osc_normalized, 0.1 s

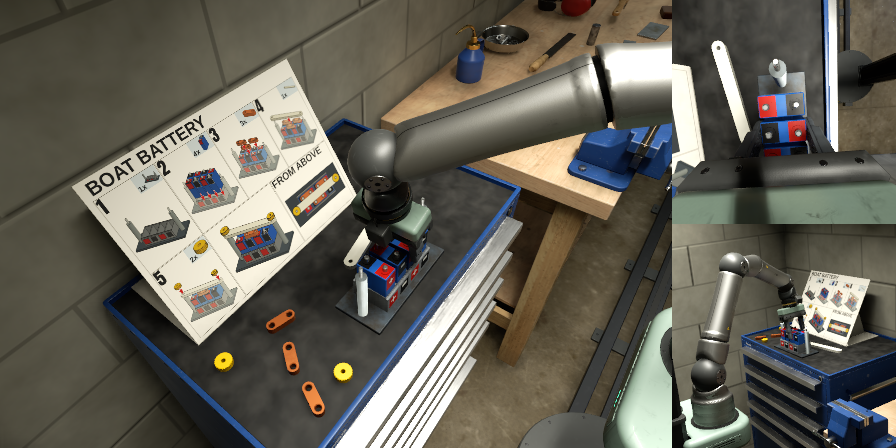R 525 185 1033, 1 -26 -96, -100 -2 0, 56. Camera 269 608 1603, 47 -51 -72, -78 -63 -7

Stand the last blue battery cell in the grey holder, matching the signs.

[0.004, -0.002, -0.004, -0.003, -0.005, -0.013, -0.20]
